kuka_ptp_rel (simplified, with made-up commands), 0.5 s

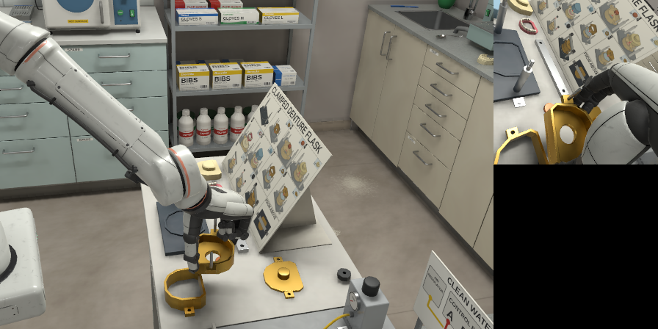R joints 33 8 122 37 51 -114, 523 -149 114, 1 -1 -100, 86 51 0, 93, tips 21 8 177, 33 122 178, 8 123 178, -14 58 84, -31 58 76. Torso joints 522. Base. Camera 225 -909 824, 37 77 -52, 91 -40 6

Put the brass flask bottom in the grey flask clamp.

PTP_REL {A1 -6.89, A2 -19.68, A3 14.02, A4 -6.44, A5 -16.40, A6 40.62}
GRIP(79.0)
SET_ring({ring_x -0.4, ring_y 1.3, ring_z -2.2})
SET_little({little_x -0.5, little_y 1.1, little_z -2.5})
